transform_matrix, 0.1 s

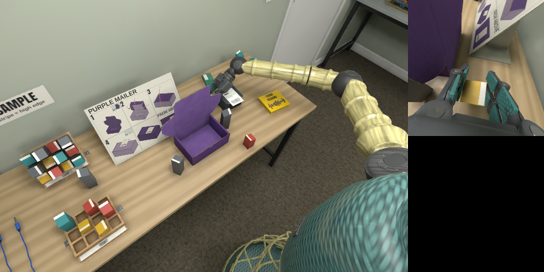R 810 -428 107, 29 65 -71, 92 -40 0, 39. Base. Camera 332 303 1053, 31 -47 -83, -80 -60 4
matrix: 0.279 0.917 0.285 0.810 0.649 -0.399 0.648 -0.428 0.708 0.004 -0.706 0.107; gripper: 0.039
base: 0.000 0.000 0.000

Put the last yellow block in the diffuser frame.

matrix: 0.278 0.918 0.284 0.810 0.649 -0.398 0.649 -0.429 0.708 0.004 -0.706 0.136; gripper: 0.030
